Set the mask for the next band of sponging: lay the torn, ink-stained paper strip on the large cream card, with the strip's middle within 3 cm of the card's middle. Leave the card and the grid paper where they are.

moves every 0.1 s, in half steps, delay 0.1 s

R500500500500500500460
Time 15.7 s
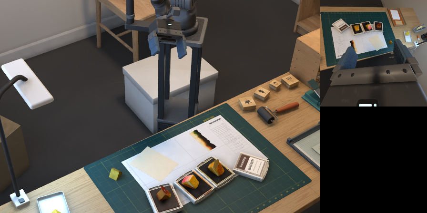C542 R513756602516548414415462462094

R505512497504500499460
R516530490510498500460
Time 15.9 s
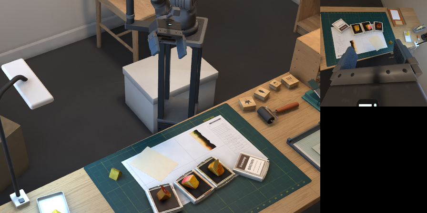C542 R513756602516549414415462462094

R529552481516498501500
R539574473525496501460
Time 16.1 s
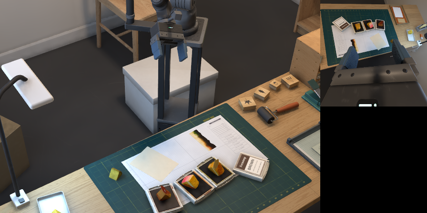C542 R515760601517552417416464460083

R545586470529496502461
R547590469531496501500
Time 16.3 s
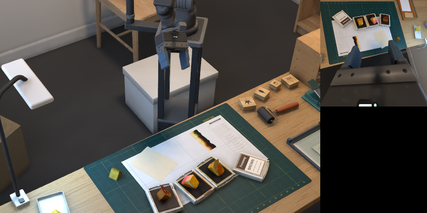C542 R519769598518560422416468456065

R547590469529496502500
R547590469529494502500
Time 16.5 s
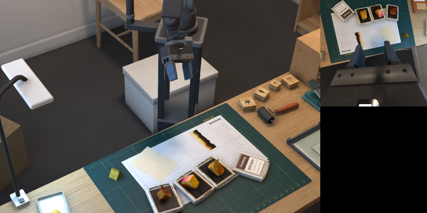C542 R524778595519569430417473451047

R545588472531494501500
R545588472531496501500
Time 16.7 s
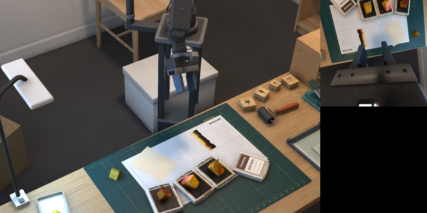C542 R529788591520576438419477446039

R543588472529498502500
R544590474529496500500
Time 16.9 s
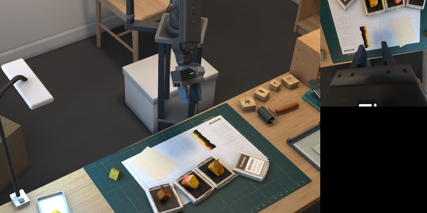C542 R534797588520583447420483443039

R542590475529496500500
R538592475531496501500
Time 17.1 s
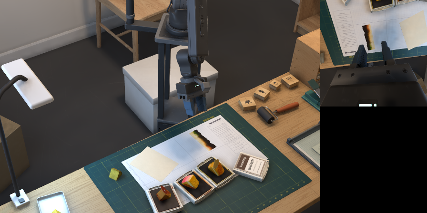C542 R538807585521588457421489440039

R530580479527498502500
R521562485521498502500
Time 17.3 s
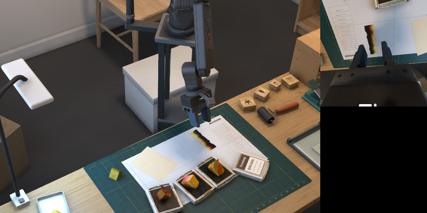C542 R542816583521592467422496438039

R510538492
R503516495504500499500
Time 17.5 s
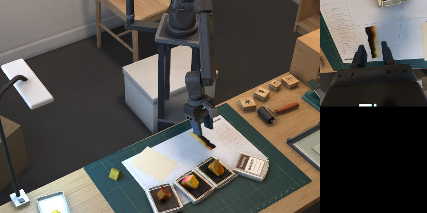C542 R544821582521594472422499437039

hold
hold
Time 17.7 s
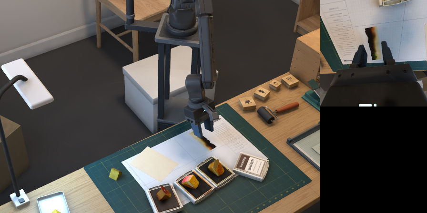C542 R545823581521594474422500437039

hold
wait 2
R507520494
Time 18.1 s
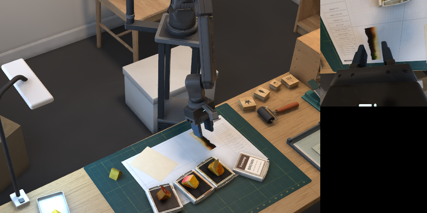C542 R544823581521594474422500437039

R512538489500498500500
R510542492
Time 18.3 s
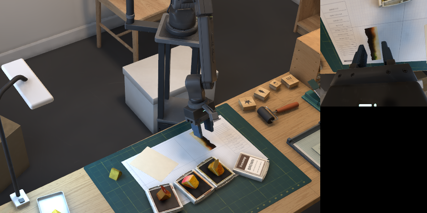C542 R545824580521594474422500437039

R505530495
R502522498
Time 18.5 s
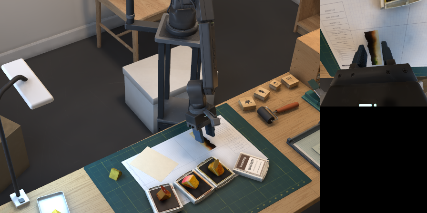C542 R546829579521594474422500437039

R500514500
R500508500
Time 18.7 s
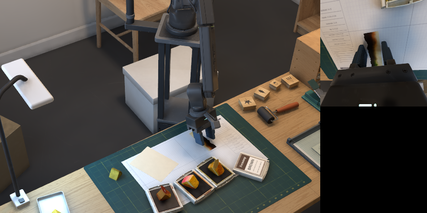C542 R546831579521594474423500437039

hold
hold
R500504500500500500496
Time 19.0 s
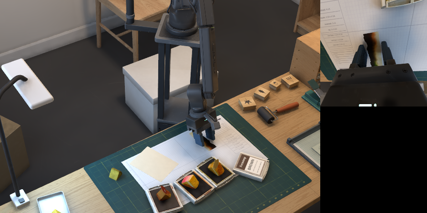C542 R546832579521594474422500437039

R500502500
hold
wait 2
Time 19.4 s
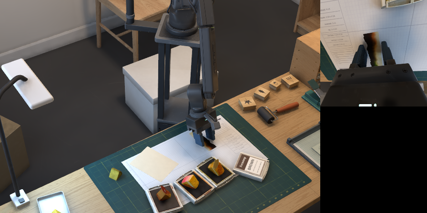C542 R546832579521594474422500437038

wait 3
R500502502500500500493
hold
hold
R500502500500500500504
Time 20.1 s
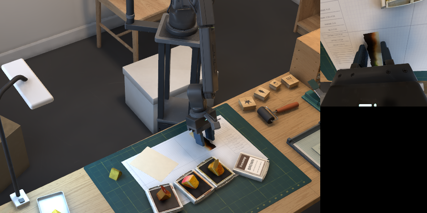C542 R546832579521594474422500437035

hold
hold
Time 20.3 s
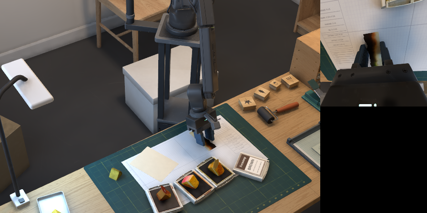C542 R546832579521594474422500437030

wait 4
R498496500
R498486500
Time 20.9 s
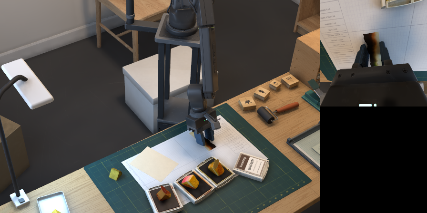C542 R546832579521594474422500437031

R496474499
R493466495
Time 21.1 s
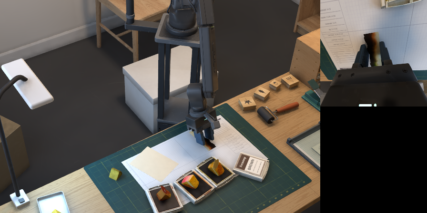C542 R546831579521594474422500437030

R488468490
R485474489
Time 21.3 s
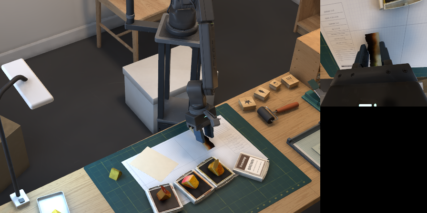C542 R545827579521594474422500437030

R488484492
hold
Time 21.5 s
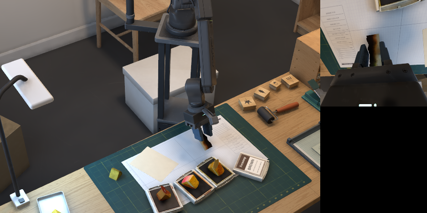C542 R544825578521594474422500437030

hold
hold
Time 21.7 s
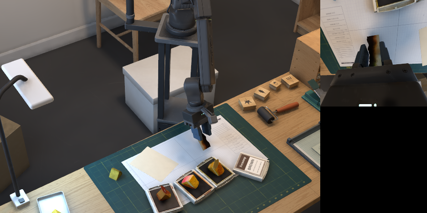C542 R543824577521594474422500437030

R482486483500502500510
R460472468500506500500
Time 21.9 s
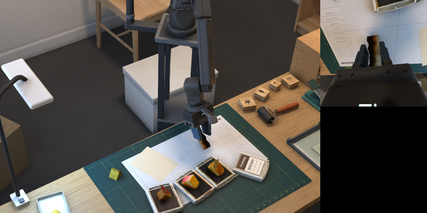C542 R543824577521594474422500437030

R438468450500510498500
R428474440498510498495
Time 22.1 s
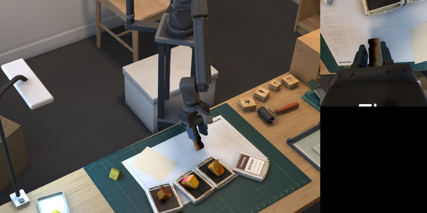C542 R538820573520594473421500439039

R422484435498510498500
R420494435498512498500
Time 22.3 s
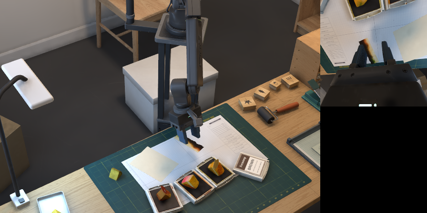C542 R530818566520594472419500442040

R419504436498512500500
R419516438498512500500
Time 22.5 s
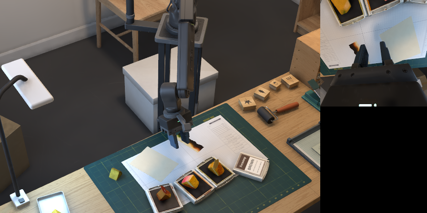C542 R521817559519593470416500446030

R423536447498512498500
R428552460498510498500
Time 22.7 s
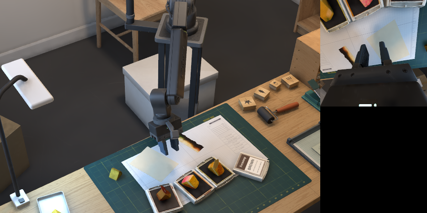C542 R513819553518593469414500449030

R449556482498508500500
R473550498
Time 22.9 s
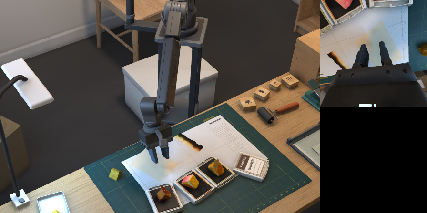C542 R505825550518593468412500452030

R490534502
R496516501
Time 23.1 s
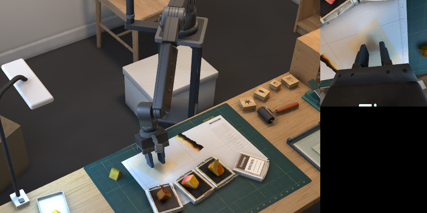C542 R503830550517593468412500453030

R500506502
hold
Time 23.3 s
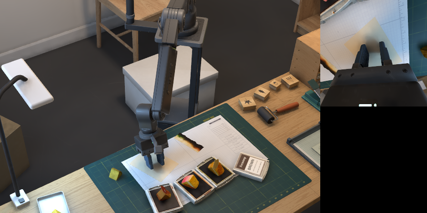C542 R503831550517593467412500453030

hold
hold
R515480511500494500509
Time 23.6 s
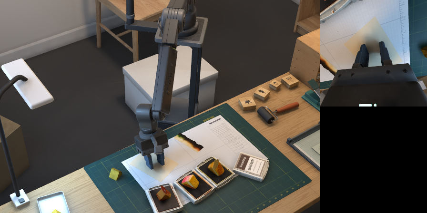C542 R503832550517593467412500453030

R530462526502486500500
R546454543502480500500
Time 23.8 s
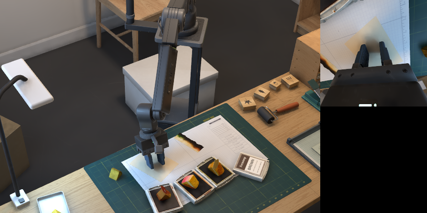C542 R504830551517593468412500452030

R559462557502478502500
R569472565502476502500
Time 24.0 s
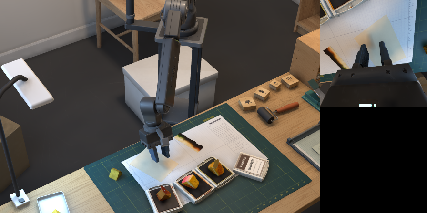C542 R509825555520593469416500446030

R572484568502474502500
R572496568502474502500
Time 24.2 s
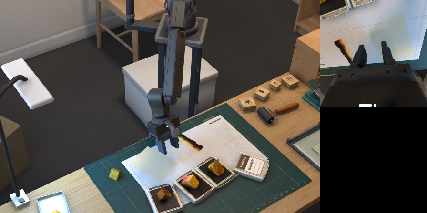C542 R514823560521593471419500441039

R570504567502476502500
R557512553502480500500
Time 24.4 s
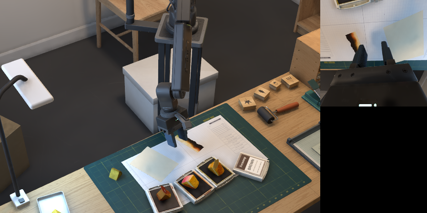C542 R524821569523594474427499432039

R539516539502486500500
R519512520
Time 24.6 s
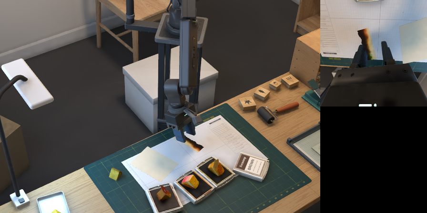C542 R530822575525594477432500426039

R508504507500498500500
hold
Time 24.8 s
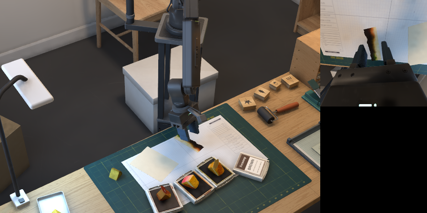C542 R532824578525594478434500425039

hold
hold
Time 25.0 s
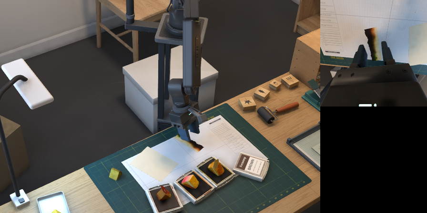C542 R533824578525594478435500424039

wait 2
R509520494500498500500
R518536488500496500500
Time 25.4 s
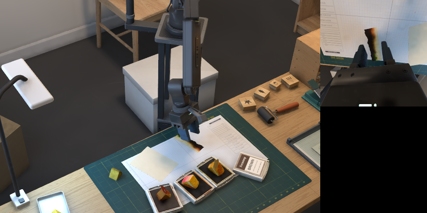C542 R533824578525594478435500424039

R516538490500496500500
R507528494
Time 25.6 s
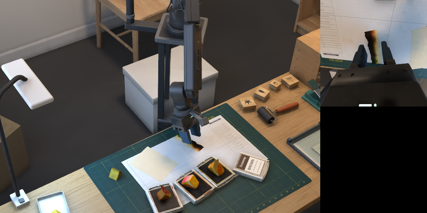C542 R535828576526594478436500423039

R502518498
R502510500
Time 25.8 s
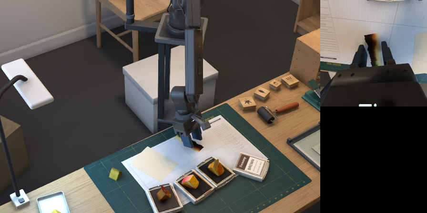C542 R535831576526594478436500423039

R500506500
hold
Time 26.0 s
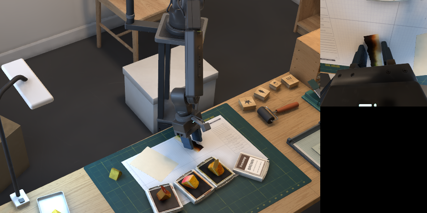C542 R536832576526594478436500423039

hold
R500502500500500500495
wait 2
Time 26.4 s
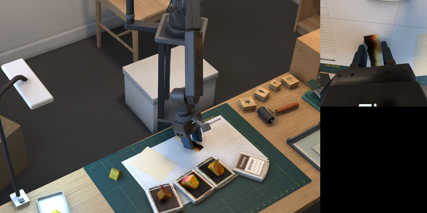C542 R536832576526594478436500423039

hold
hold
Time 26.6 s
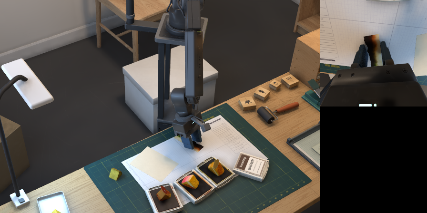C542 R536832575526594478436500423035

hold
hold
hold
R500502500500500500492
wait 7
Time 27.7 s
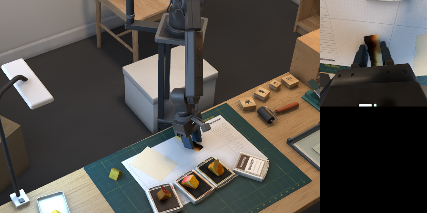C542 R536832575526594478436500423031

hold
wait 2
R500502502500500500496
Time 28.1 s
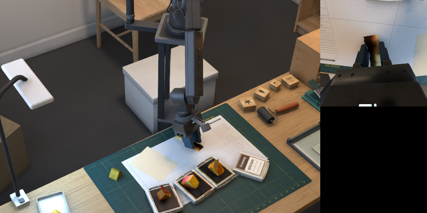C542 R536832575526594478436500423029

R500502502500500500509
hold
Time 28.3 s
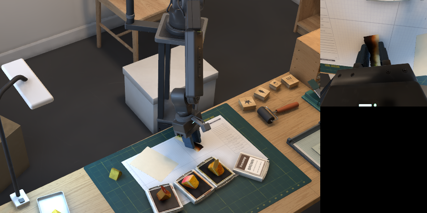C542 R536832576526594478436500423026

hold
hold
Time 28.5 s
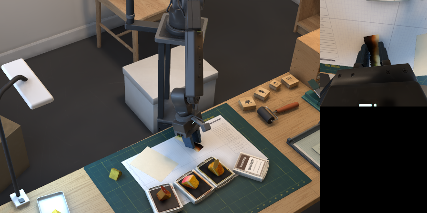C542 R536832576526594478436499423026

R500500500
hold
R500496500
R500488500
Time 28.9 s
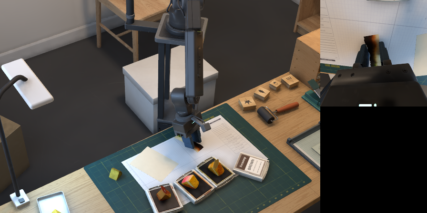C542 R536832576526594478436500423028

R498478498
R493468495
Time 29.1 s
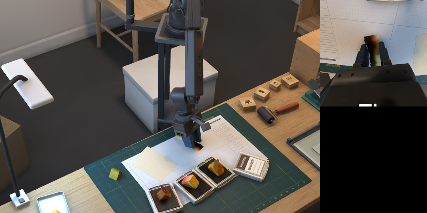C542 R536831576526594478436500423028

R488466490
R483470489
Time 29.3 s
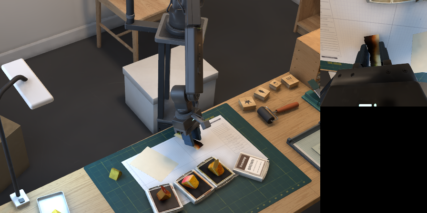C542 R535828575526594478436500423028

R488482490
hold
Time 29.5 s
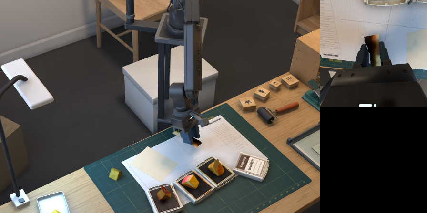C542 R533825574526594478436500423028

R500500500
hold
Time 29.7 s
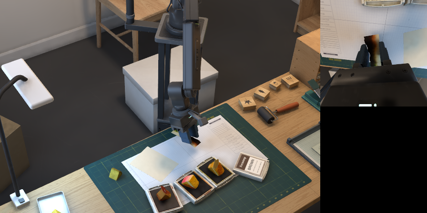C542 R533824573526594478436500423028

hold
R482492483500502500500
R460482466500506498500
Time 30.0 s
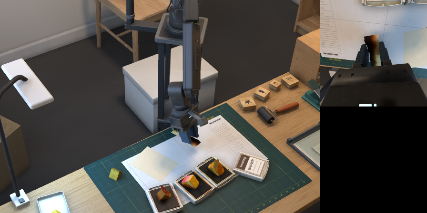C542 R533824574526594478436500423028

R442480449498508498500
R432484441498508498500
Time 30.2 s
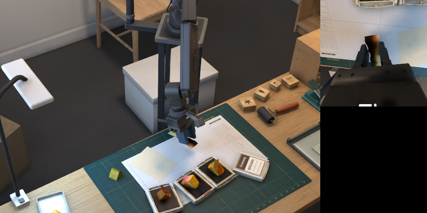C542 R529822570526594478435500424028

R427494436500510498500
R427504436500510498500
